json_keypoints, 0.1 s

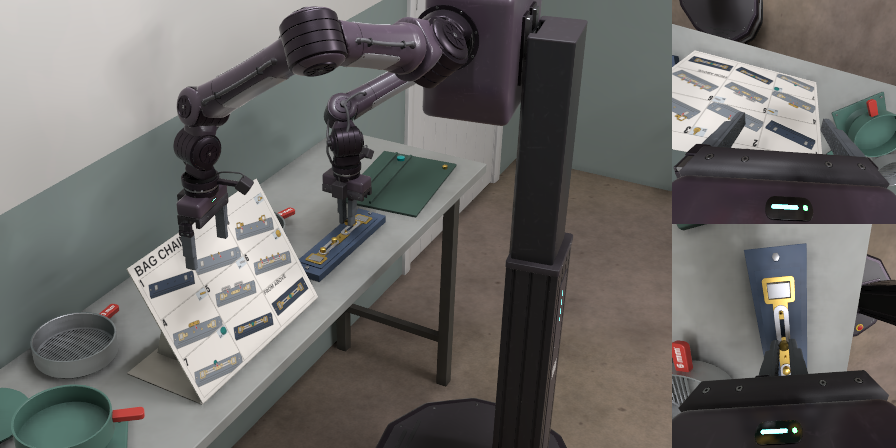R 374 -97 60, 0 0 -100, -99 15 0, 13. L 434 463 288, 0 0 -100, 0 100 0, 110. Base. Camera -409 1855 1259, 33 -80 -50, -93 -38 -2
{"right": {"points": [374.0, -97.4, 180.2, 390.3, -99.9, 60.2, 357.8, -94.9, 60.2]}, "left": {"points": [434.7, 463.7, 407.5, 434.5, 528.4, 287.4, 434.4, 398.4, 287.7]}, "base": [0.0, 0.0, 0.000]}

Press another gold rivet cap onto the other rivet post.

{"right": {"points": [375.3, -90.1, 175.7, 385.3, -91.4, 55.7, 365.6, -88.3, 55.7]}, "left": {"points": [434.4, 463.0, 407.7, 434.3, 527.9, 287.7, 434.2, 397.9, 287.8]}, "base": [-0.2, -0.2, 0.000]}
